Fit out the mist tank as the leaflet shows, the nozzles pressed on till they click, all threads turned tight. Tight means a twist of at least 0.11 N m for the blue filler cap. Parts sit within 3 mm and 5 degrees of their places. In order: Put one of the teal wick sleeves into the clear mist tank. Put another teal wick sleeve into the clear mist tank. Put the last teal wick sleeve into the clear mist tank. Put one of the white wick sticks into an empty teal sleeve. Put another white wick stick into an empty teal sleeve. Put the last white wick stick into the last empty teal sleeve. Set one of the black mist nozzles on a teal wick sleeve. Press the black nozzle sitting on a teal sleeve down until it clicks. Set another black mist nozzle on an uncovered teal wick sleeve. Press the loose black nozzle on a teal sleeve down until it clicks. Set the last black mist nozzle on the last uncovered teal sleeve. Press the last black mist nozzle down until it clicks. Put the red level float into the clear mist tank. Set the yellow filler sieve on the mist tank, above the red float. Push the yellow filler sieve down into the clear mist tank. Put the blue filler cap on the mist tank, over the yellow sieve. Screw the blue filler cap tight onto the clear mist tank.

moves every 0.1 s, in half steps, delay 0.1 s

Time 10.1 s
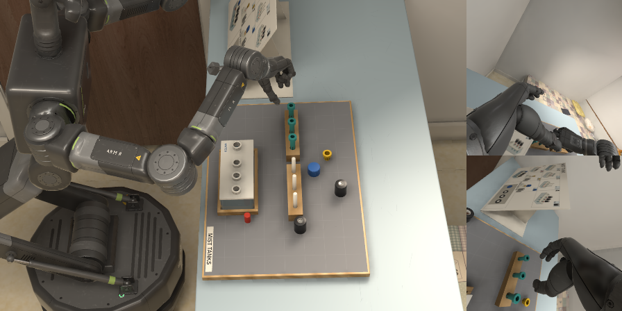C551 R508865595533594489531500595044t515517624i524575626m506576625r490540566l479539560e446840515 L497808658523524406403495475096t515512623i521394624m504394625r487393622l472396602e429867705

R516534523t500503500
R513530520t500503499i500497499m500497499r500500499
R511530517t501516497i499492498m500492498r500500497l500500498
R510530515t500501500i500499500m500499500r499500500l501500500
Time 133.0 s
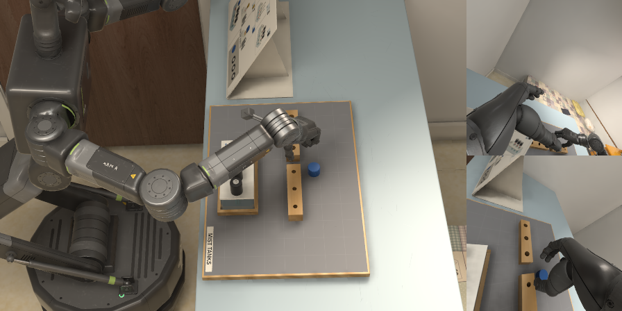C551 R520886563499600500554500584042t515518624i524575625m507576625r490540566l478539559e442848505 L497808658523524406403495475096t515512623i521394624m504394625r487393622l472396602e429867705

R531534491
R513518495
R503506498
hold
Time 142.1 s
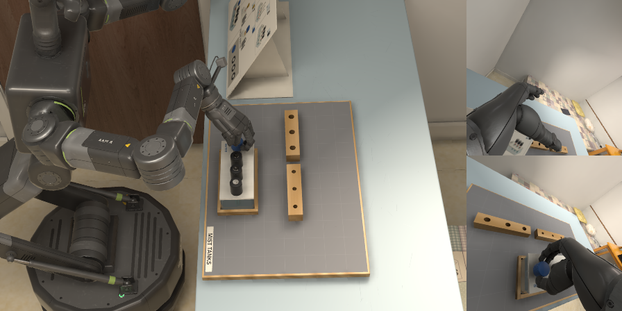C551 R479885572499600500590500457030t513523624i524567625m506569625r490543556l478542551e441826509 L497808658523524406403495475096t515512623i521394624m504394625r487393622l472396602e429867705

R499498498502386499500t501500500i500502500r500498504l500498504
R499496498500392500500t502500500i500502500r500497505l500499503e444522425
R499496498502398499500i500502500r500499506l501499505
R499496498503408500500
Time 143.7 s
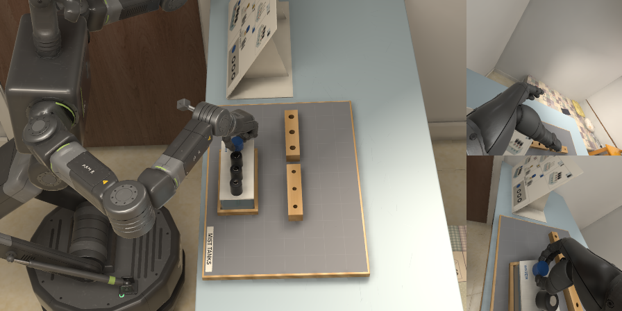C551 R479885572500600500563500578025t515526624i524566625m506565625r490540564l479539558e425834485 L497808658523524406403495475096t515512623i521394624m504394625r487393622l472396602e429867705

R498498501500586500500r500500497l501501497
R498498501500594500500r500500497
R498498501500604500500r500500497l500500498
R498498501500610500500r500500497l500500498e558478574
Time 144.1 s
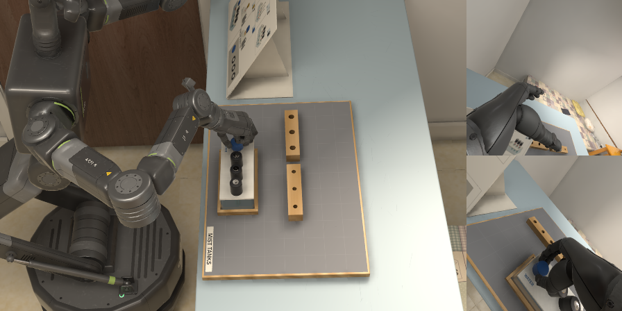C551 R479885572500600500597500525024t515526624i524566625m506565625r490540561l479540555e428830489 L497808658523524406403495475096t515512623i521394624m504394625r487393622l472396602e429867705

R498498501500614500500
R500498500500616500500r500501497l500501498e559478601
R498498501498612501500e549470601
R498498501498596501500e531450595
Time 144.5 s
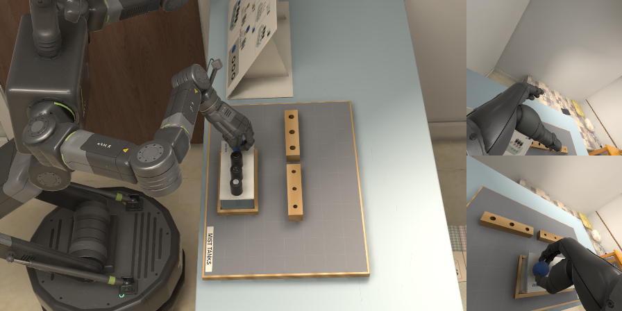C551 R479885572500600501585500448024t514526624i523565625m506565625r490541558l479540553e440827506 L497808658523524406403495475096t515512623i521394624m504394625r487393622l472396602e429867705

R498498501498572501500r499501499l500501499e517452573
R497498500500540500500
Rt502511498i500495499m500495498r500501499
Rt500502500i500499500m500499500r501500500l500499500
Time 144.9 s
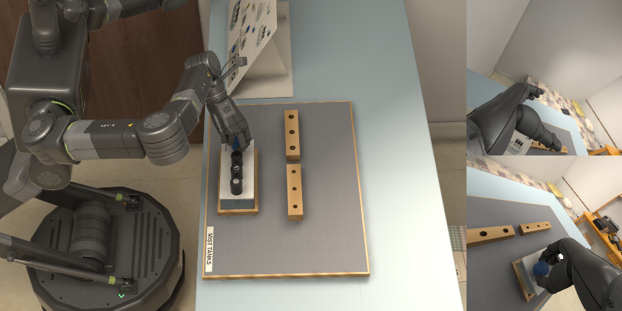C551 R479885572501600500556499417024t514526624i523565626m506565625r490542557l478541551e443818520 L497808658523524406403495475096t515512623i521394624m504394625r487393622l472396602e429867705

R499498498501490502500t500499500i500501500m500501500l500499501
R499498498500466500500t500499500m500502500r500499501e490494480
R499498498500438500500t500498500i500502500m500502500
R499498498500410500500t500498500i500503500m500503500e468500433
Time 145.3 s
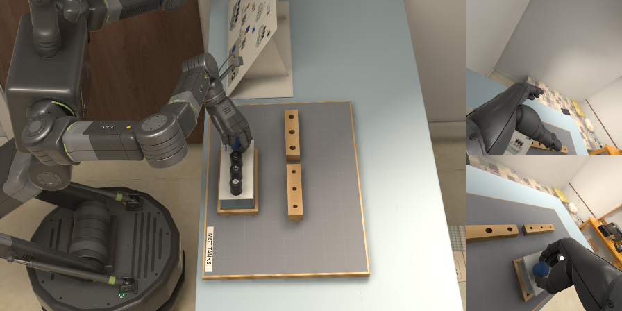C551 R479886572500600500568500427028t514524624i524567626m506567626r491541557l478540552e443818518 L497808658523524406403495475096t515512623i521394624m504394625r487393622l472396602e429867705

R499498498501394502500t499498500
R498498497500386500500e448518404
R498498497500386500500i500502500m500502500r500500501l501500501
R496498498502392499500t501501500r500499504e445522423
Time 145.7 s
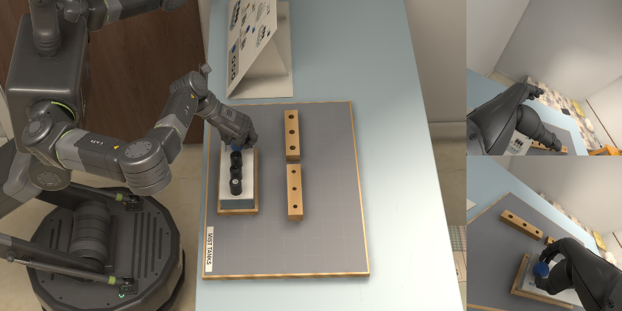C551 R479886572500600499600500493033t514522624i524569626m506570626r490541557l478540552e435820502 L497808658523524406403495475096t515512623i521394624m504394625r487393622l472396602e429867705

R497498500503400500500l500500502e453512443
R499498498503408500500r500499503l500499505
R500496497502418499500r500500502
R499498498502422499500r500500502l501499504
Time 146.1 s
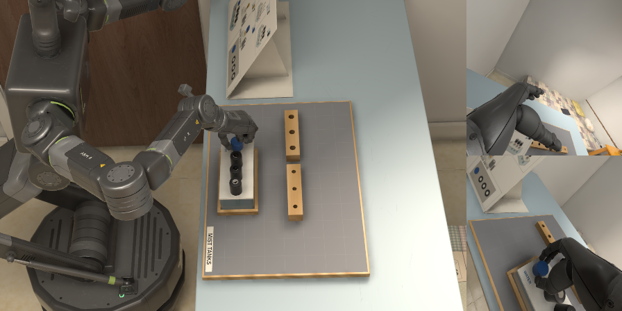C551 R479886572499600499581501559033t515523624i524571626m506571626r490540561l478540556e426823489 L497808658523524406403495475096t515512623i521394624m504394625r487393622l472396602e429867705

R500498500502426499500r500500502
R500498500500430500500t500502500i500497500m500497500r500500504l500500502
R500498500500450500500t500505500i500494500m500494500l500500501
Rt500505500i500494500
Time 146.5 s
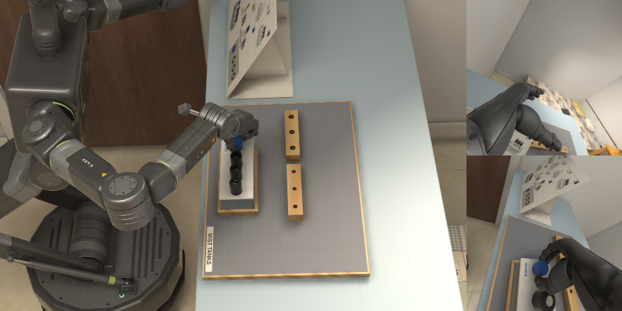C551 R479885572500600500543500590031t515524624i524570626m506570626r491540565l479539559e425829487 L497808658523524406403495475096t515512623i521394624m504394625r487393622l472396602e429867705

R497498500500494500500t500501500m500494500
R496498498500500500500i500499499m500494499
R497500500500522500500t500504499i499496499m500498499e493482498
R499500498500550500500t501512497i499493498m500496498r500501498l500500499
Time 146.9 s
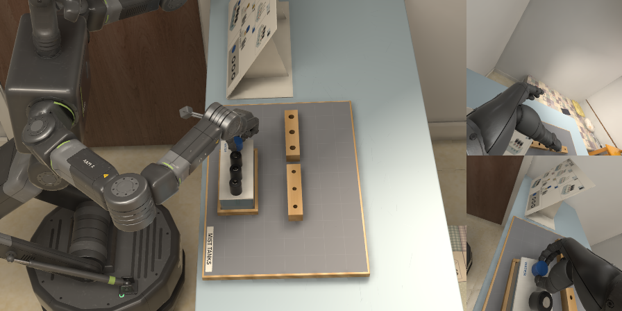C551 R479886572500600500539500592027t515524625i524567626m506564626r490540566l479539559e426831487 L497808658523524406403495475096t515512623i521394624m504394625r487393622l472396602e429867705

R497498500500566500500t501516496i499492498m500495497r500500497l501500497
R497498500500572500500
R497498500500576500500t502515497i499492498r500500497e510496510
R498498501500584500500t503517496i499491498m499493498r500500497l501500497e525528516 Le503502500
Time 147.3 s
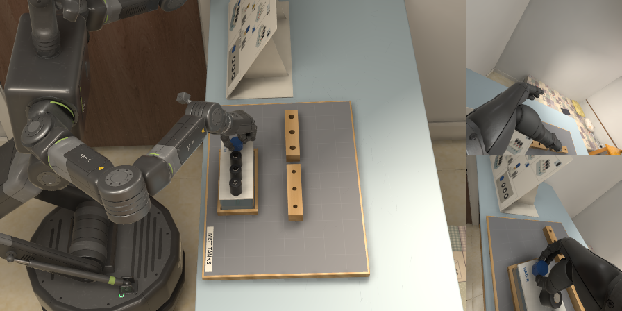C551 R479886572499600500577501564024t514526624i524566625m507565625r491540563l479539557e424824487 L497808658523524406403495475096t515512623i521394624m504394625r487393622l472396602e428867705

R498498501500596500500t504518495i498490497m499492497e541530529
R498498501499596498500t504519495r500500497
R498498501499584498500r499500497l500500498
R498496501499560498500
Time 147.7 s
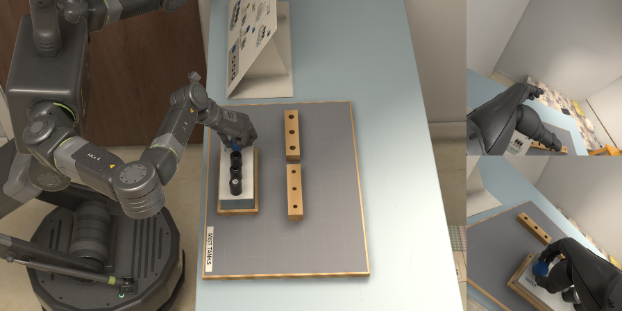C551 R479886572500600500600500505024t514526624i524566625m506564625r491540560l480539554e431828493 L497808658523524406403495475096t515512623i521394624m504394625r487393622l472396602e429867705

R498496501500530500500r500501498l500501498
hold
hold
Rr499501499l500501499
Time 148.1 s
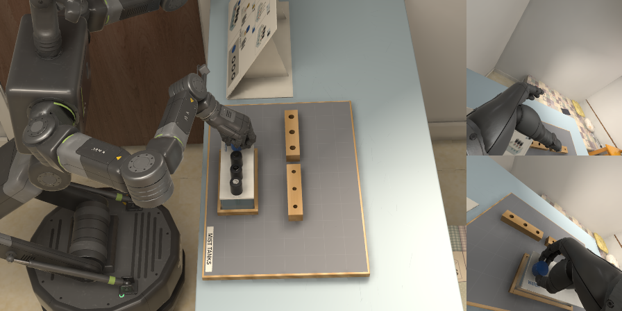C551 R479886572500600500599500485024t514526624i524566625m506564625r491540558l479540552e435826499 L497808658523524406403495475096t515512623i521394624m504394625r487393622l472396602e429867705

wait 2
Rt504519495r500501499l500501499
R500498500500504500500
R500498500500524500500
R498498501500552500500r500502499e526488543
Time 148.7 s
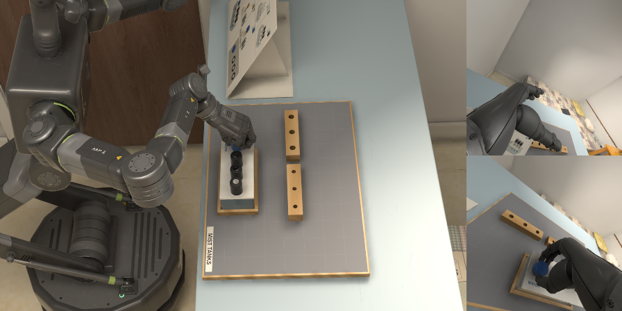C551 R479886572500600500599500483024t514526624i524566625m506564625r490542556l478542551e435826499 L497808658523524406403495475096t515512623i521394624m504394625r487393622l472396602e429867705

R498498501500578500500
R498498501499594498500e540486580
R498498501499588498500e530470581
R498498501497572500500e518456572
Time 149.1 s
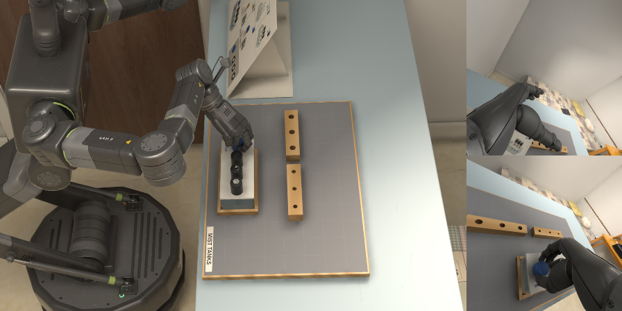C551 R479886572500600500575500434024t514526624i524566625m506564625r490543556l478542551e442824511 L497808658523524406403495475096t515512623i521394624m504394625r487393622l472396602e429867705

R500498500500542500500
Rt504514496i499493498m500494498e501486517
R499498498t501505499i500497499m500498499
R499498498500494500500t500499500i500501500m500501500
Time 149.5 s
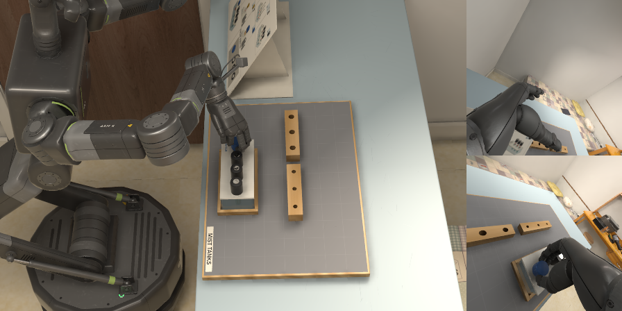C551 R479886572500600500556500417024t513526624i524566625m506564625r490543556l478542551e443819520 L497808658523524406403495475096t515512623i521394624m504394625r487393622l472396602e429867705

R500498500500472500500t500499500i500501500
R500498500500444500500t500498500i500502500m500502500
R499498498500416500500t500498500i500502500m500502500e470496435
R498498497500396500500t501497500i500503500m500503500
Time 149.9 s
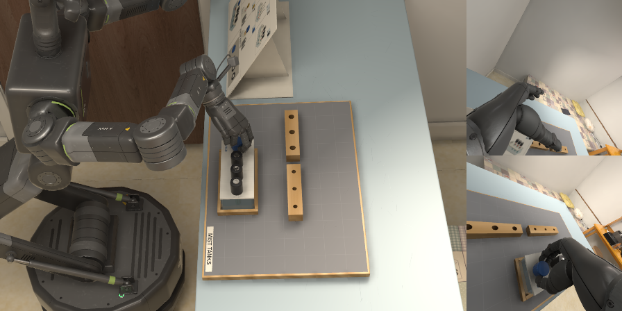C551 R479886573500600500576500435029t513524624i524568625m505567625r490543556l478542551e442818516 L497808658523524406403495475096t515512623i521394624m504394625r487393622l472396602e429867705

R496498495500386500500
R498498497500386500500e445528403
R498500497502392499500t501500500m500502500r500499502l500499501e446524421
R498498497502400499500t501501500r500498506l500498505e450512440
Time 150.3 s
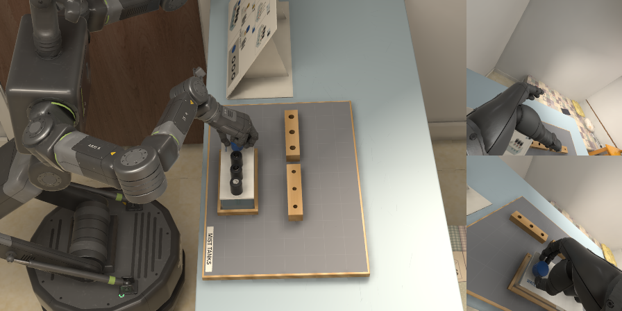C551 R479886572500600499600501509034t514521624i524570625m506570625r490543556l478542551e433821498 L497808658523524406403495475096t515512623i521394624m504394625r487393622l472396602e429867705

R497498500502406499500m501501500r500498504l500498504
R499498498501416502500r500498507l501499506
R500498500501422502500
R500498500502424499500r500499505l501500504
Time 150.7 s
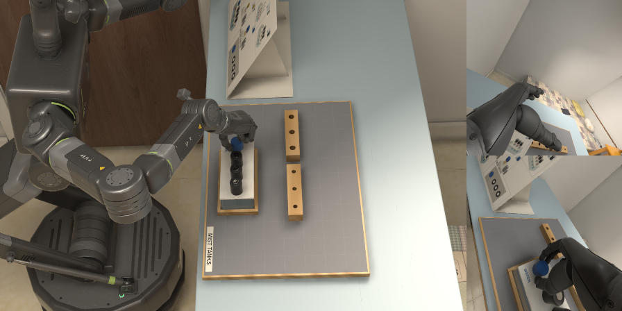C551 R479886572499600499574501567033t515522624i524570625m506571625r490540562l479539556e425824488 L497808658523524406403495475096t515512623i521394624m504394625r487393622l472396602e429867705

R499498498502428499500t500501500i500499500m500499500
R499498498502446499500t500505500i500495500m500495500e510522503
R497498500500472500500
Rt500505500i500495500m500495500
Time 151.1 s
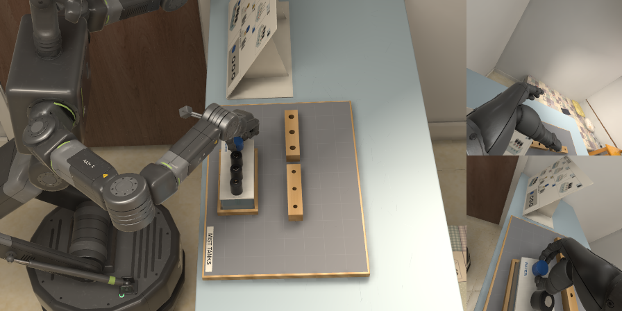C551 R480886572500600500539500592029t515525624i524568626m506568626r490540566l479539559e426830487 L497808658523524406403495475096t515512623i521394624m504394625r487393622l472396602e429867705

Rt500499500i500499500m500494500
R497500500500516500500t501504499i499497499m500498499
R496500498500544500500t501511497i499494498m500496498r500501498l500500499
R496500498500564500500t502519495i499491498m499494497r500500497l500500497
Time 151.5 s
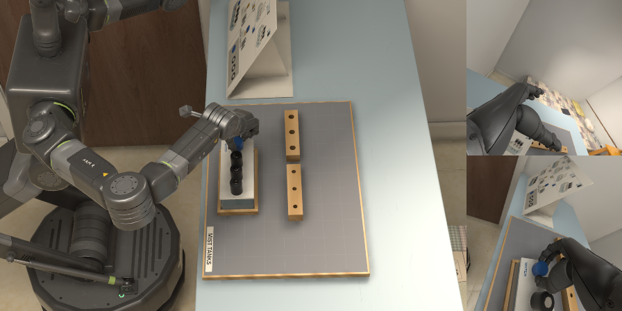C551 R479886572500600500545500589026t514525624i524567626m507565626r490540566l479539559e426829487 L497808658523524406403495475096t515512623i521394624m504394625r487393622l472396602e429867705

R497498500500572500500i499491498m499492497
R497498500500574500500r500500497
R498498501500578500500r500500497l501501498
R500498500500588500500i499490497l501501498
